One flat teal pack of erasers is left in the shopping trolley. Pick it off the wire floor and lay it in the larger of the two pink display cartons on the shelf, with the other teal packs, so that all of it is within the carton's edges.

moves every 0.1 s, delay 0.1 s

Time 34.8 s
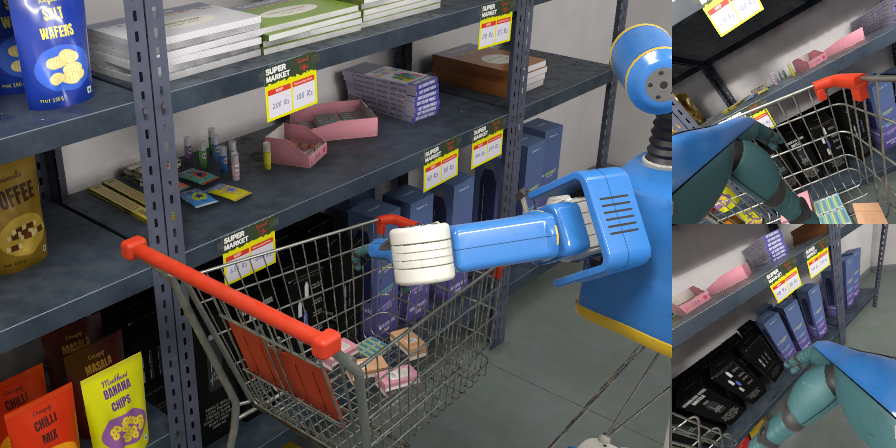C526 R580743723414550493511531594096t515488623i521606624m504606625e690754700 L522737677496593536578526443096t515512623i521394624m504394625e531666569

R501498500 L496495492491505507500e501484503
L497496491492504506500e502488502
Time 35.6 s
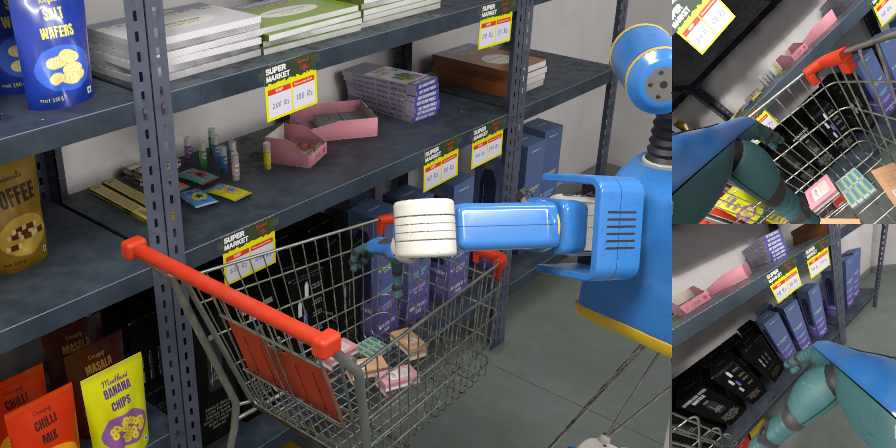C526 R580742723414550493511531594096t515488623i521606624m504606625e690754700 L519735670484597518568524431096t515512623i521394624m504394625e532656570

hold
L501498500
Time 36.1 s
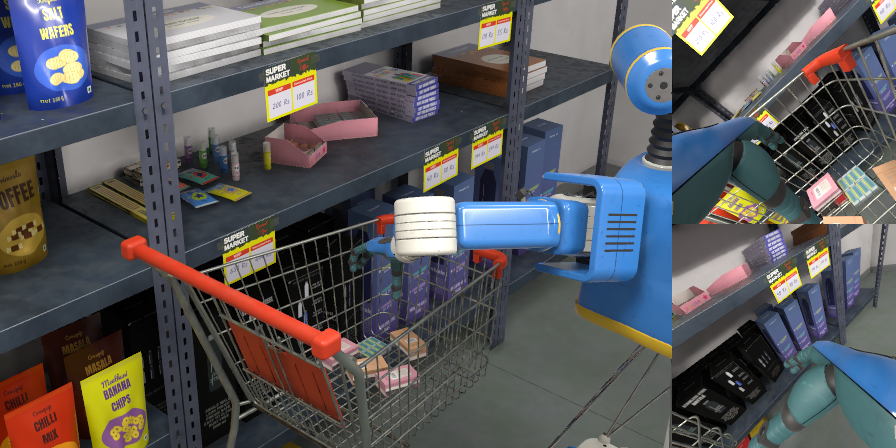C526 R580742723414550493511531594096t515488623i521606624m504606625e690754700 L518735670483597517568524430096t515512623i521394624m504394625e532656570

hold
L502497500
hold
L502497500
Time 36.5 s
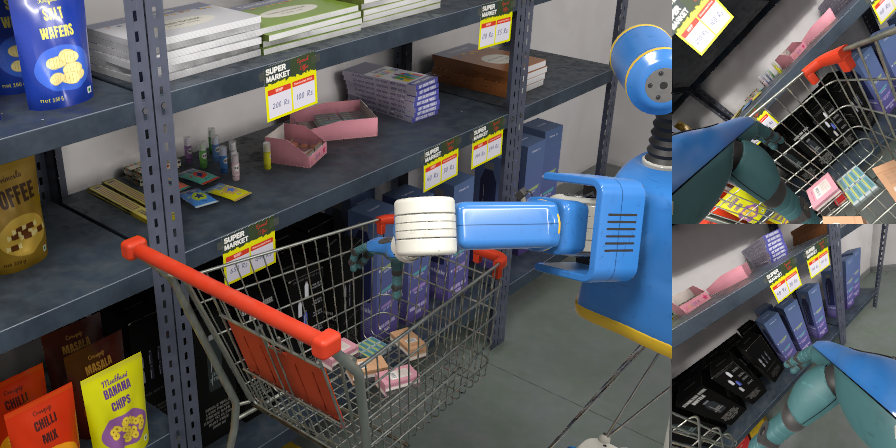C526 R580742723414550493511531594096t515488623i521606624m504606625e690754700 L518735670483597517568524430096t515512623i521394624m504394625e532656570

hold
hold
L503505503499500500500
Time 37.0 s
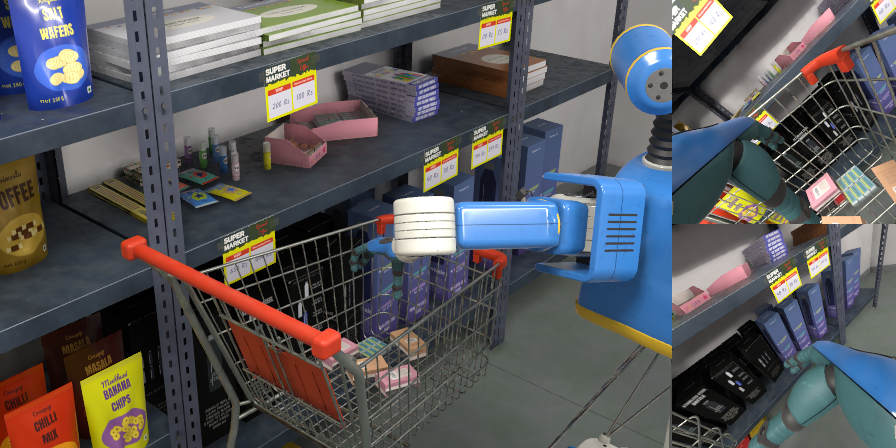C526 R580742723414550493511531594096t515488623i521606624m504606625e690754700 L519736670483597517568524430096t515512623i521394624m504394625e532656571

L510530514497500498500
L510538516497500497500
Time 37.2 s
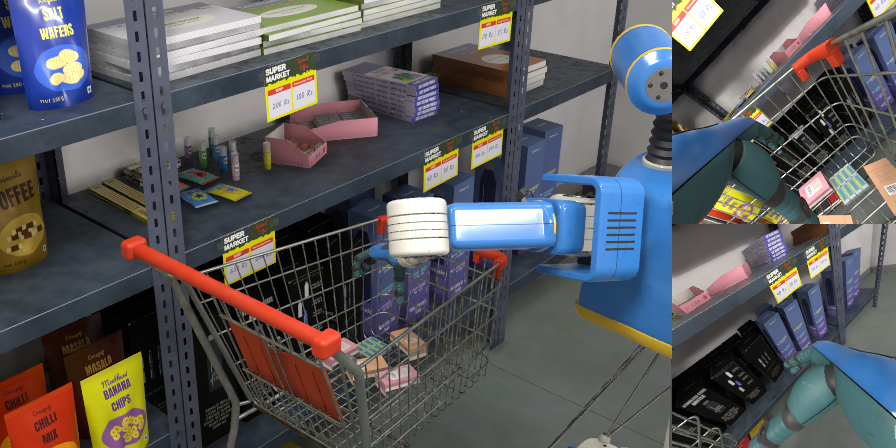C526 R580742723414550493511531594096t515488623i521606624m504606625e690754700 L521742673485598516568522430096t515512623i521394624m504394625e530658575

L509544517496500496500
L507548516495500496500e488528535
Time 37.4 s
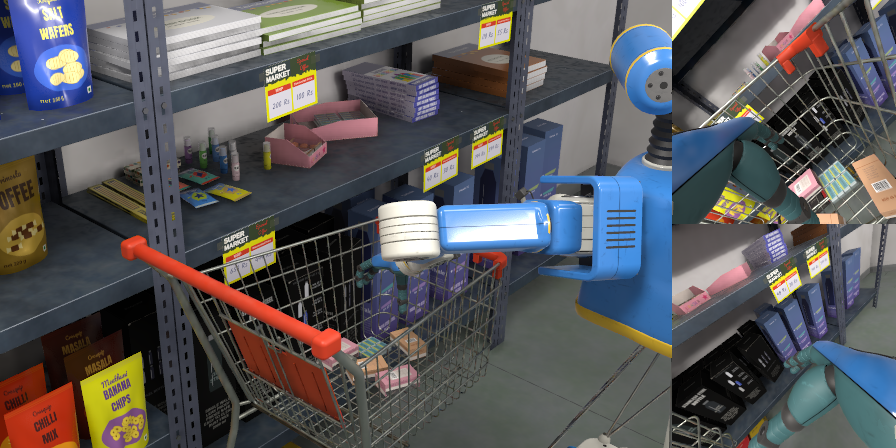C526 R580742724414550493511531594096t515488623i521606624m504606625e690754700 L522750676487598513569518430096t515512623i521394624m504394625e527663581

L505548514495500496500e491526534
L503545510496500496500e495524528
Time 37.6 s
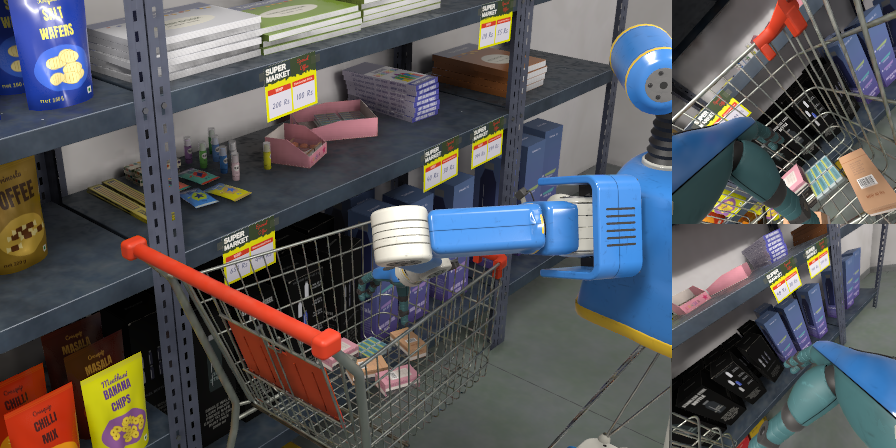C526 R580742724414550493511531594096t515488623i521606624m504606625e690754700 L524760679490599510569514429096t515512623i521394624m504394625e524668588

L501539508496500496500e497522523
L500531505497500497500e498516517
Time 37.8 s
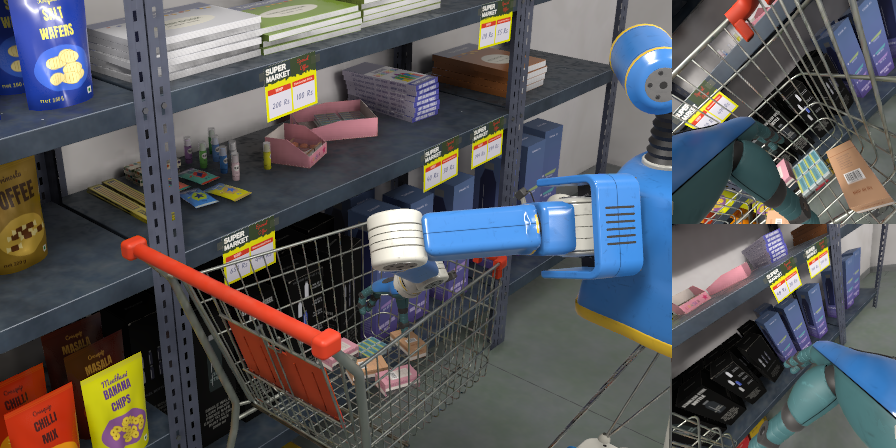C526 R580743724414550493511531594096t515488623i521606624m504606625e690754700 L524769681493600507569510429096t515512623i521394624m504394625e523673594

L499523504497500498500e499512513
L500512502
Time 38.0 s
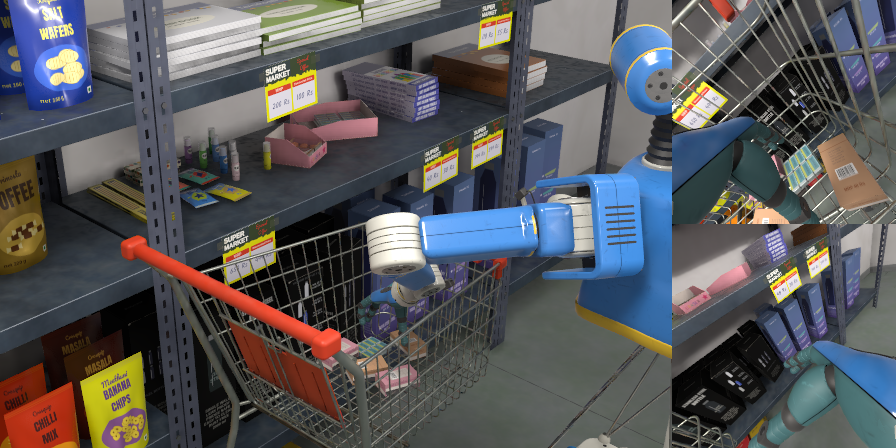C526 R580743723414550493511531594096t515488623i521606624m504606625e690754700 L524775682495600505569507428096t515512623i521394624m504394625e523677597

hold
L501499500500500500500
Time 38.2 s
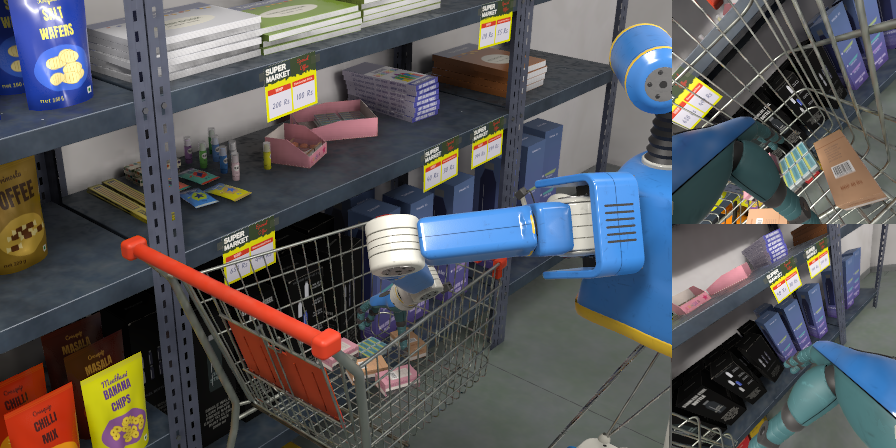C526 R580742724414550493511531594096t515488623i521606624m504606625e690754700 L524777682496600503569505428096t515512623i521394624m504394625e523679599

hold
hold
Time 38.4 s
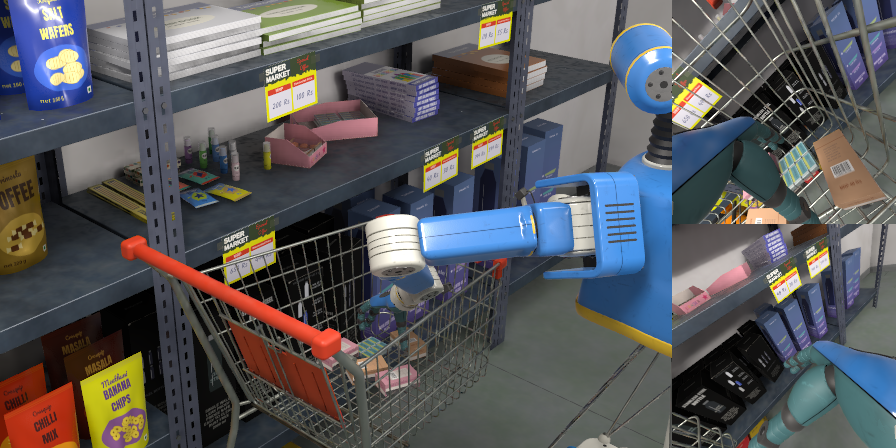C526 R580742723414550493511531594096t515488623i521606624m504606625e690754700 L524777682496600503569505428096t515512623i521394624m504394625e523679599

L498501501
L496505503500500499500
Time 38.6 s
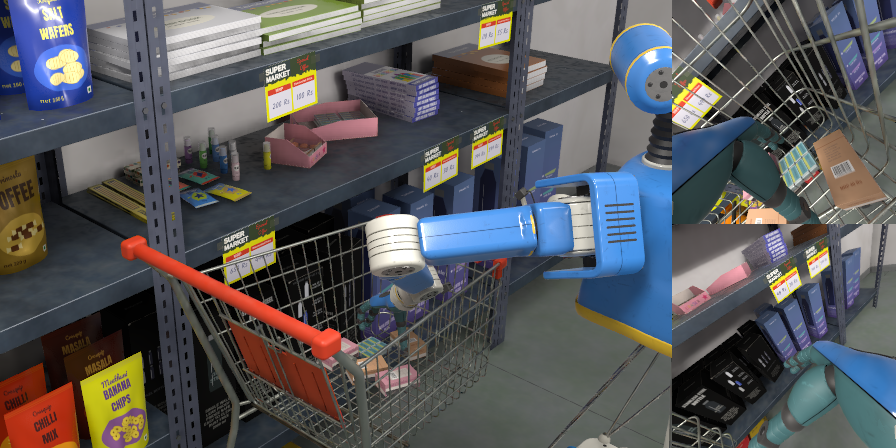C526 R580743724414550493511531594096t515488623i521606624m504606625e690754700 L524777682496600503569505428096t515512623i521394624m504394625e523679599

L494511504
L492514505499500499500
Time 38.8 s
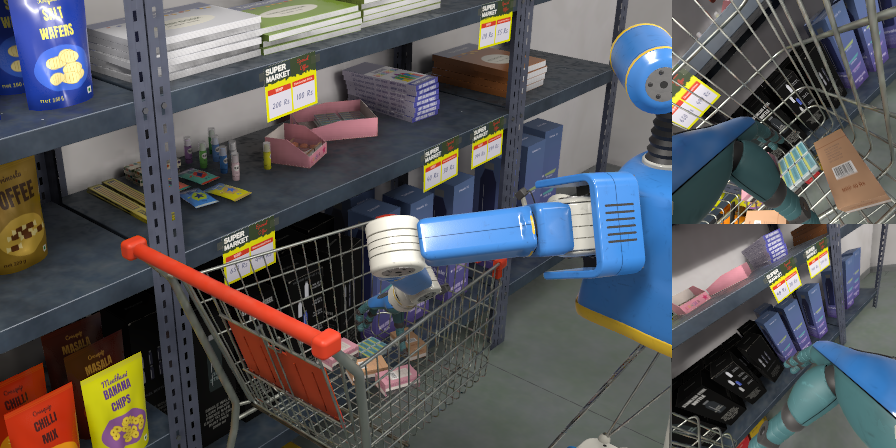C526 R580742723414550493511531594096t515488623i521606624m504606625e690754700 L523779683497600503570504428096t515512623i521394624m504394625e523680600

L493516504499500499500
L495515504499501499500
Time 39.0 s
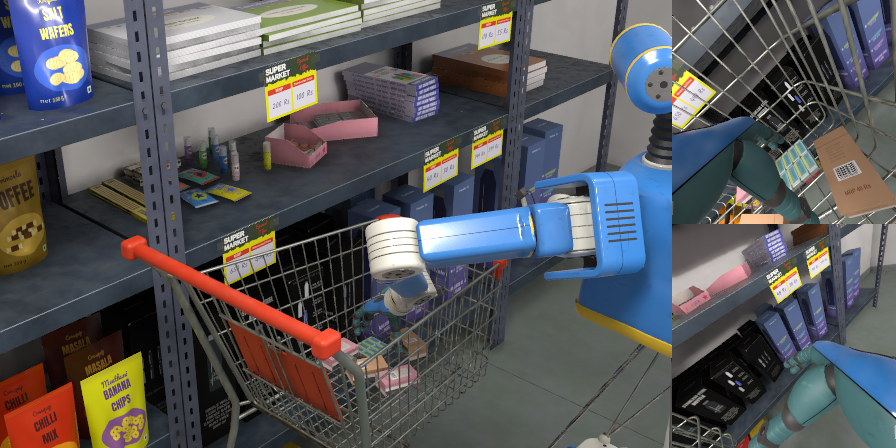C526 R580742724414550493511531594096t515488623i521606624m504606625e690754700 L521782684498600502570503428096t515512623i521394624m504394625e523681601

L497513502
L499510501
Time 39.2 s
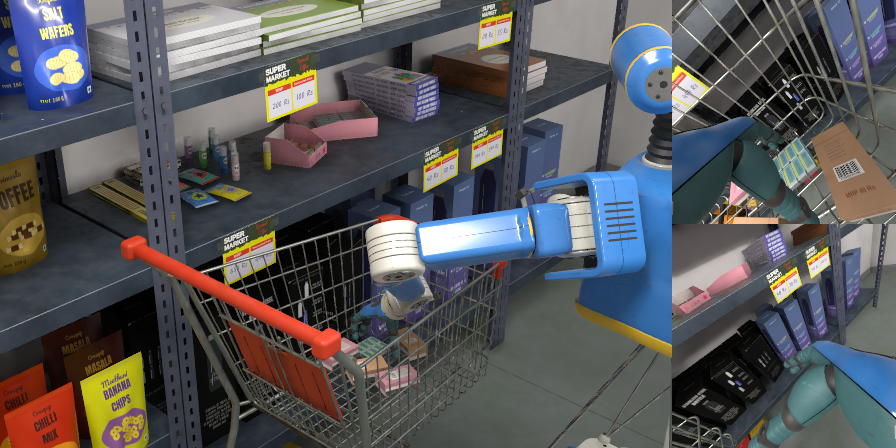C526 R580742724414550493511531594096t515488623i521606624m504606625e690754700 L520786684498600502569502428096t515512623i521394624m504394625e523683603

L500508500
L500505500500500499500
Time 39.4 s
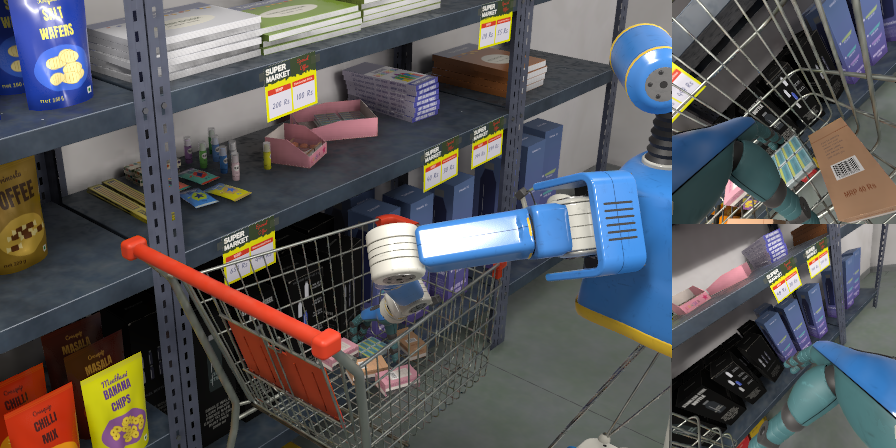C526 R580742724414550493511531594096t515488623i521606624m504606625e690754700 L520788684499600502569502428096t515512623i521394624m504394625e523685603

hold
hold
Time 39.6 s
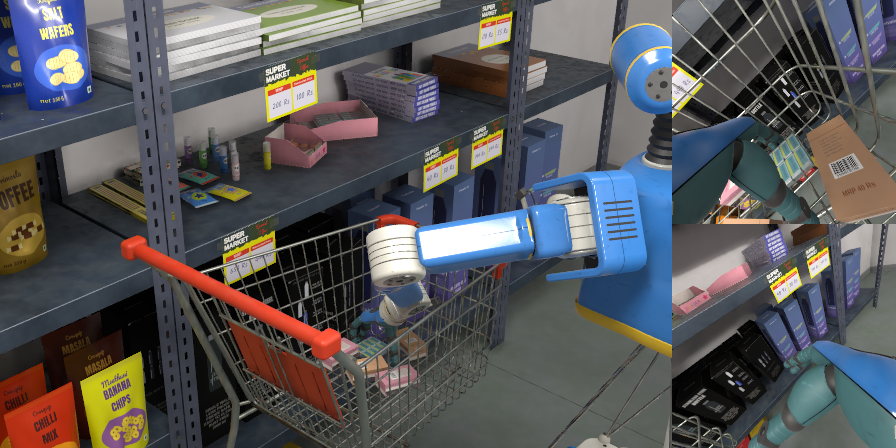C526 R580742723414550493511531594096t515488623i521606624m504606625e690754700 L519789684499600502569502428096t515512623i521394624m504394625e523686604

hold
Lt500496501i500505501m500505500
L500498501
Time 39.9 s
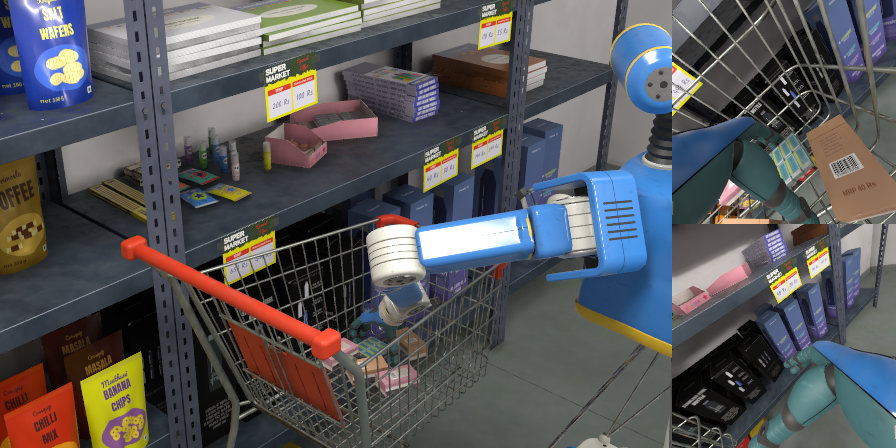C526 R580742723414550493511531594096t515488623i521606624m504606625e690754700 L519789684500600502569501428096t515512623i521395624m504394625e523686604

L499499501500499501500t500496501i500507501m500505500
Lt500494500i500506500m500505500
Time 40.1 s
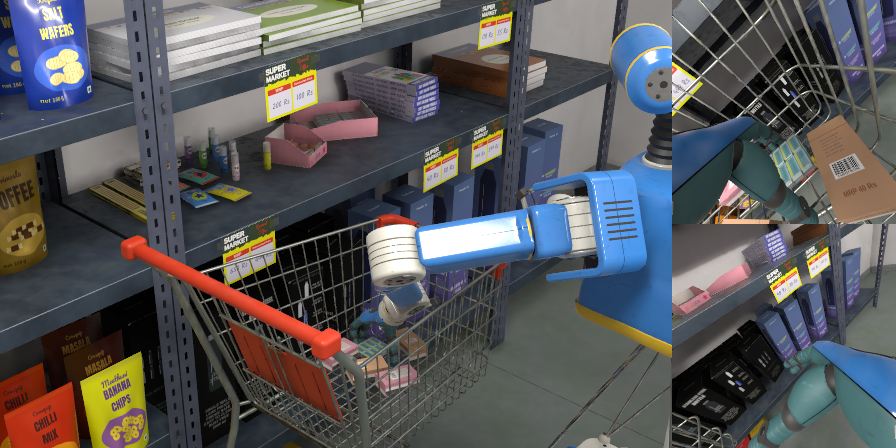C526 R580742723414550493511531594096t515488623i521606624m504606625e690754700 L519789685499600502569502428095t515508624i521399625m504398625e523686604

L500499501t500496500i500505500m500505500
L500498501t500499500i500505500m500505500
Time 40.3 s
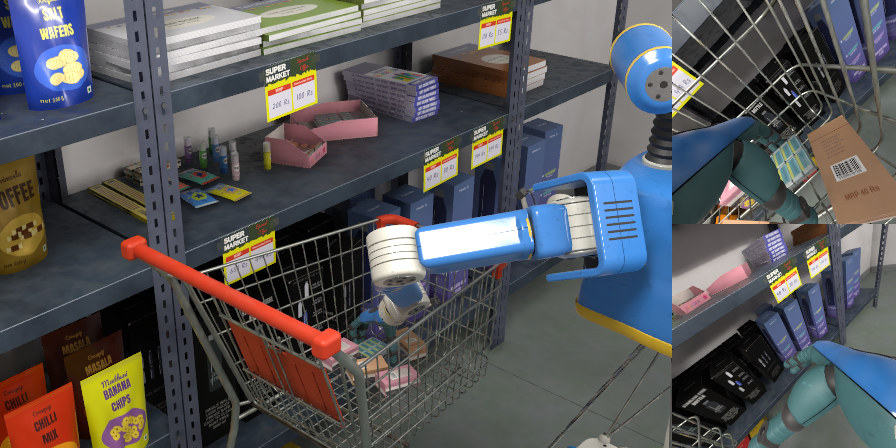C526 R580742724414550493511531594096t515488623i521606624m504606625e690754700 L519789685499600502570502428091t515507624i521402625m504401625e523687604

L499498502i500506500m500505500
Li500506500m500505500
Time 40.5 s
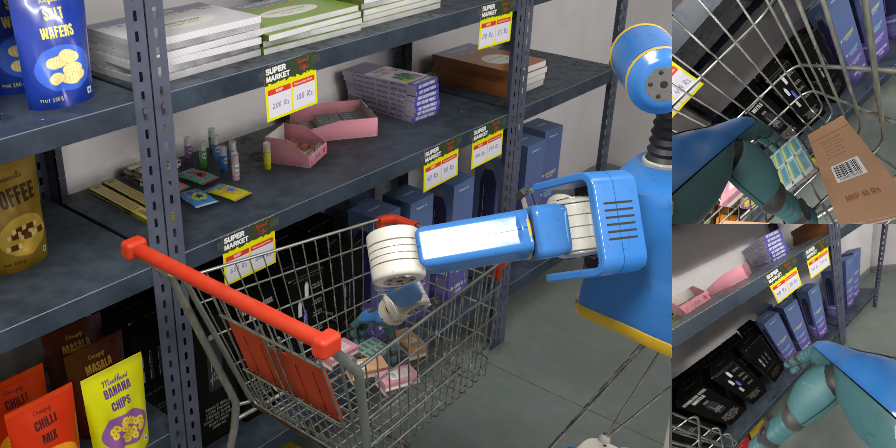C526 R580742723414550493511531594096t515488623i521606624m504606625e690754700 L519789685499600502570502428090t515508623i521404625m504403625e523687604

L499499502i500501500m500505500
Lm500505500
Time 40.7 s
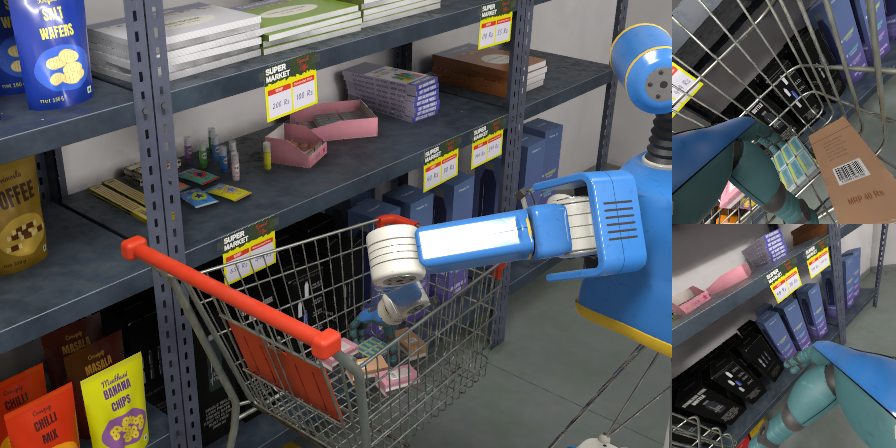C526 R580742724414550493511531594096t515488623i521606624m504606625e690754700 L518789685499600502570502428088t515509623i521407625m504406625e523687604

L499499501m500505500
L499499501m500505500
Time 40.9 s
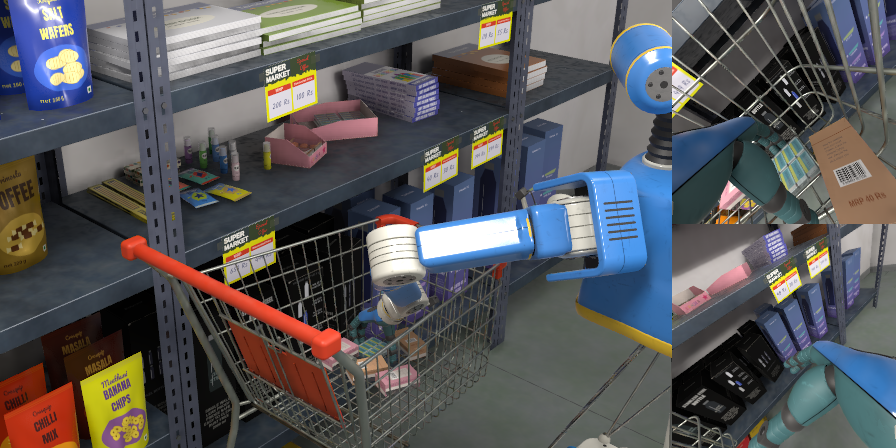C526 R580742723414550493511531594096t515488623i521606624m504606625e690754700 L518789686499600502570502428088t515510623i521406625m504408625e523687605

L499499501m500505500
L499499501499500501500t500494501i500502500m500501500
